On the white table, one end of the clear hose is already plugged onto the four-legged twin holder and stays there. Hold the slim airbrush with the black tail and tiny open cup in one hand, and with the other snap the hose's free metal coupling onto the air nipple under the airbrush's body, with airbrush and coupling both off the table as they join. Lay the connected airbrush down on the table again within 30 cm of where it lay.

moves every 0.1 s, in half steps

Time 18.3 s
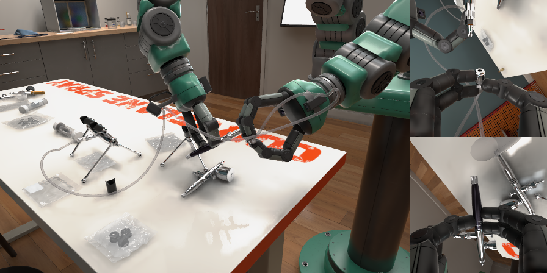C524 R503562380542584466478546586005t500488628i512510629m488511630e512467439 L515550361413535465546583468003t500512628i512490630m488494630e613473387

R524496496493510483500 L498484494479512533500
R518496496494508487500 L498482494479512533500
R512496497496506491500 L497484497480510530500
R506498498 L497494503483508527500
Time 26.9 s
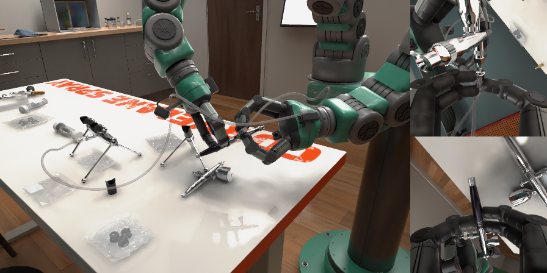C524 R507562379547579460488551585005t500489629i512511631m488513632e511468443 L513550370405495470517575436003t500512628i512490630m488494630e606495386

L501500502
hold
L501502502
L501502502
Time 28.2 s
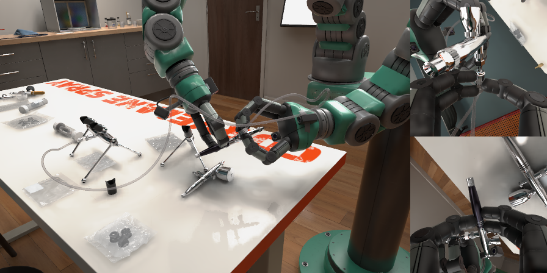C524 R507562380547579460488551585005t500490628i512511630m488514632e511468443 L514551372406494468517575436003t500512628i512490630m488494630e604497388

L500508509497496503500
L500508511497496503500
L500508511498496501500
L500510511498496501500
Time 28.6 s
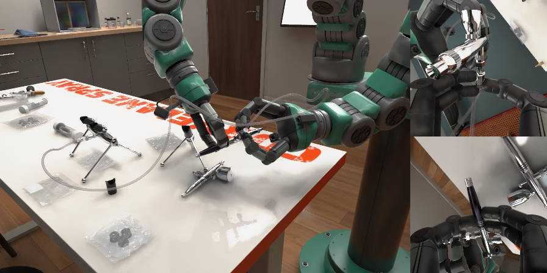C524 R507562380547579460488551585006t500490628i512511630m488515632e510468443 L514551373407491465517574435003t500512628i512490630m488494630e603499390

L500510511499496503500
L500510511
hold
hold
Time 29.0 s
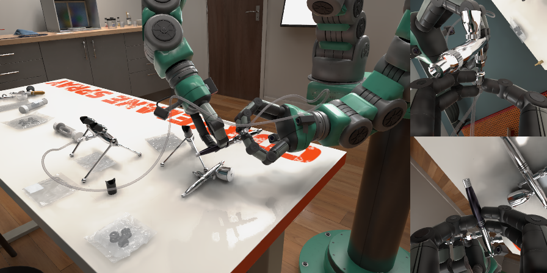C524 R507562380547579460487551585006t500490628i512510630m488515633e510468443 L514552373407490463518574435003t500512628i512490630m488494630e602501392

L500508509500500500500
L498510512498498501500
L499512513499496503500
L499512513499496503500
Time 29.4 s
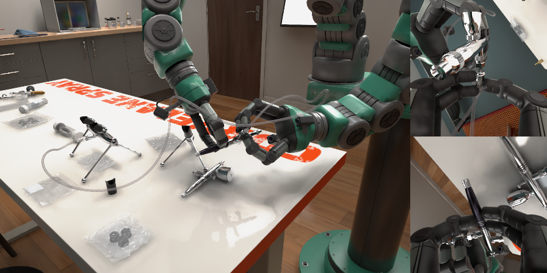C524 R507562380547579460487551585006t500490628i512511630m488516633e510468443 L514552374408488462518573434003t500512628i512490630m488494630e601502393

L499512513499496503500
L500512515498498501500
L499512518498498501500
L498512516499498503500
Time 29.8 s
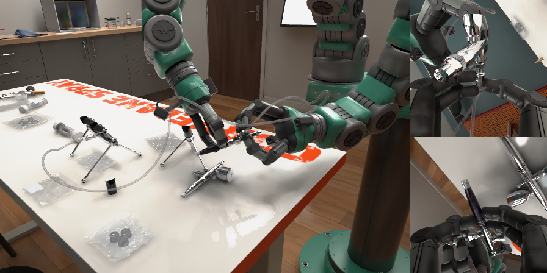C524 R507562380547579460487551585006t500490628i512511630m488517633e510469443 L515552375410486460518572433003t500512628i512490630m488494630e600504395

Rm500477487
hold
hold
L497510514503504497500
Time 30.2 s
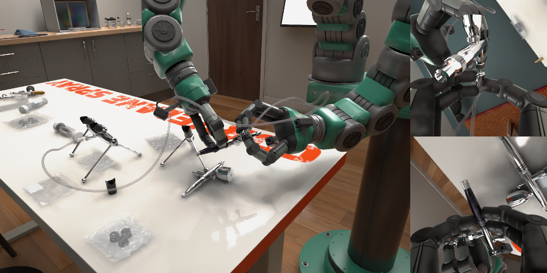C524 R507562380547579460487551585006t500490628i512511630m488517633e510469443 L515553375410485460518572434003t500512628i512490630m488494630e600505395

hold
L499510513497494503500
L501512517493486509500
L501510517496492506500
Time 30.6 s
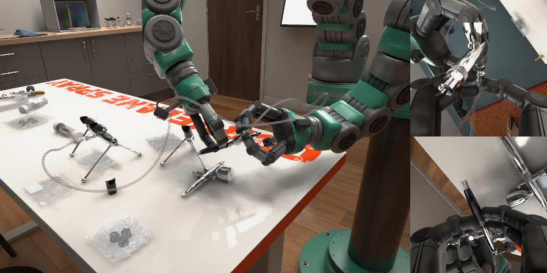C524 R507562380546579460487551585006t500490628i512511630m488517633e510468443 L515553376412481456519571433003t500512628i512490630m488494630e598507398

L499510513502502499500
L497510512503504497500
hold
hold
hold
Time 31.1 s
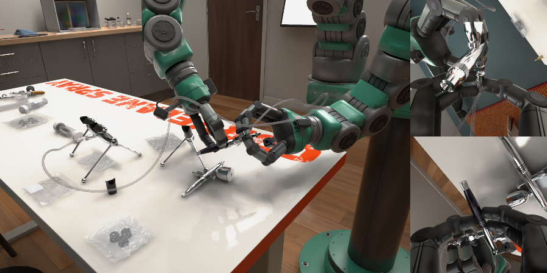C524 R507562380546579460486551585006t500490628i512511630m488517633e510469443 L515553376412483457519572433003t500512629i512490630m488494630e598507398

L498506505503504497500e509498490
L496502500504508494500
L497498497507510495500
L496498495507510495500
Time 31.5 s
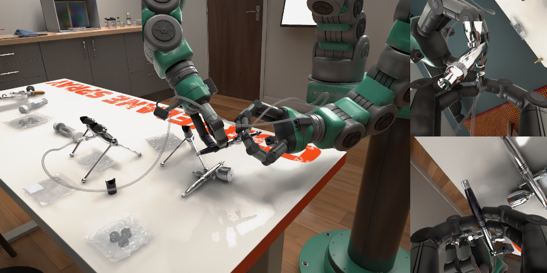C524 R507562380547579460487551585006t500490628i512511630m488516633e510468443 L515553375409486460518573434003t500512628i512490630m488494630e601504394

L497498493504510494500
L498496490504508494500
L497494488506508493500
Rm500481488 L497496488504508494500
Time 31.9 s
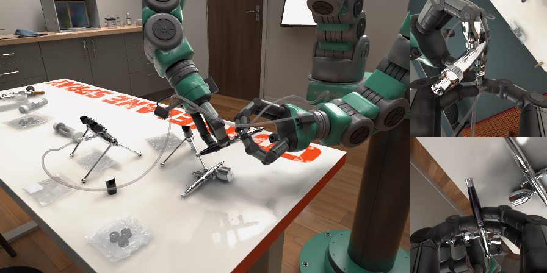C524 R507562379547579460488551585005t500489628i512510630m488513632e511468443 L514552373406492466517574435003t500512628i512490630m488494630e604499390

R500500500500500500500 L500496491503506497500
hold
hold
Rm500483490
Lt500487491i500513492m500511493
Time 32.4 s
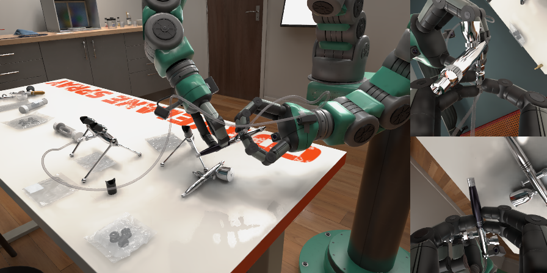C524 R507561379547579459488551585005t500489628i512510630m488512632e511468443 L514551372405494468517575436003t500512628i512490630m488494630e605498388

Lt500495497i500505498m500504498
Lt500501500i500500501m500499500
Lt500501500i500499500
Lt500502500i500499499m500498500
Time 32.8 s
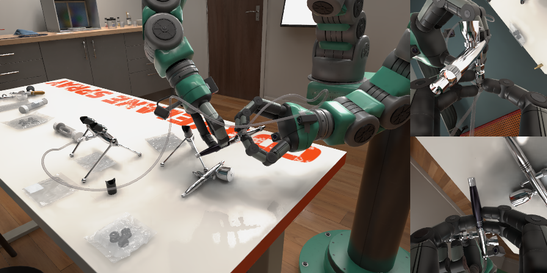C524 R507562379547579460488551585005t500489629i512510630m488512632e511468443 L514551372405494468517575436006t500514629i512488632m488492630e605498388

Lt500502500i500498499m500498500
Lt500506500i500495499m500492500
Lt500512502i500489499m500486500
Lt500510501i500491499
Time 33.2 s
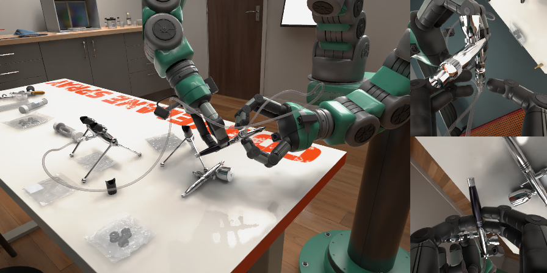C524 R507562379547579460488551585005t500489629i512510630m488512632e511468443 L514551372405494468517575436022t500522629i512481630m488483630e605498388

Rt500517486i500483489m500484491 Lt500504500i500494500
hold
Lt500499500
L501500502
